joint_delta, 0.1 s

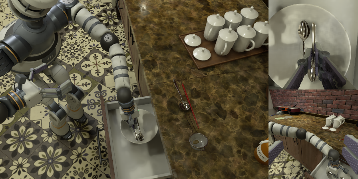R joints 140 78 89 107 -11 -58 119, 381 -166 521, 12 98 -13, 99 -11 2, 120. L joints 109 -4 74 42 87 63 4, 596 0 81, 26 -3 -97, -69 -70 -16, 5. Torso joints 360. Camera 893 -464 1208, -31 48 -82, 83 56 1

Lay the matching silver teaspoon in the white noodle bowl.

L500500500500500500500511
